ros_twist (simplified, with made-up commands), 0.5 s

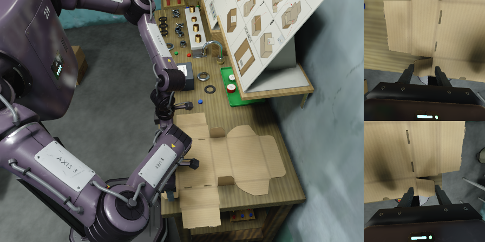R 346 -145 48, -1 -10 -99, -2 -99 10, 56. L 353 105 48, 0 10 -99, -2 -99 -10, 56. Base. Camera 416 -567 916, -1 64 -77, 99 -8 -8

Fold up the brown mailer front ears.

right_twist: {linear: {x: -0.001, y: -0.046, z: 0.011}, angular: {x: 0.21, y: -0.01, z: 0.01}}
right_gripper: {position: 0.055}
left_twist: {linear: {x: 0.000, y: 0.046, z: 0.011}, angular: {x: -0.21, y: 0.00, z: -0.01}}
left_gripper: {position: 0.055}
cmd_vel: {linear: {x: 0.000, y: 0.000}, angular: {z: 0.000}}
